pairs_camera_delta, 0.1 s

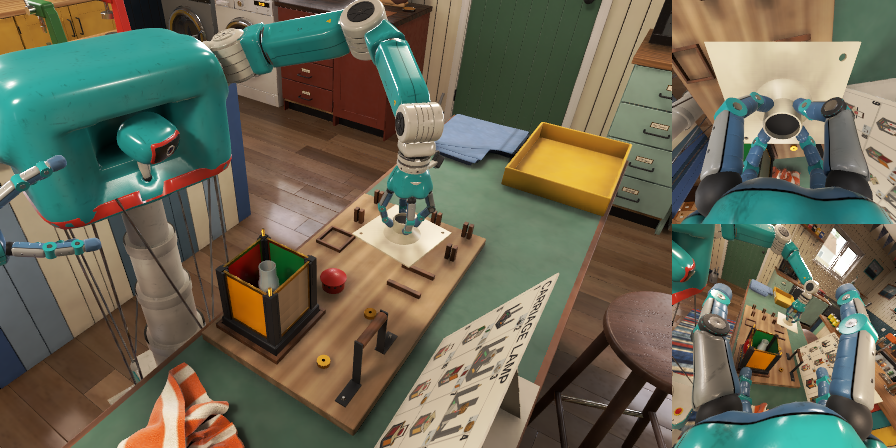R -345 -21 609, 71 -36 61, 66 64 -40, 126, tips 0 -73 123, 72 0 123, 0 72 123, -72 0 123. L 137 -4 961, -3 81 59, 100 2 4, 36, tips 0 22 122, 24 0 122, 0 -27 123, -24 0 123. Camera 1628, 2 -80 -60

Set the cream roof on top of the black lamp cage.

R: position x=+0 y=+0 z=+0 rotation rx=+0.0 ry=+0.1 rz=+0.0 | L: position x=-46 y=-7 z=-25 rotation rx=-0.2 ry=+10.8 rz=+8.2 grip=-15 thumb thumb_x=+0 thumb_y=-22 thumb_z=-12 index index_x=-32 index_y=-1 index_z=-19 middle middle_x=+0 middle_y=+36 middle_z=-21 ring ring_x=+33 ring_y=-1 ring_z=-20
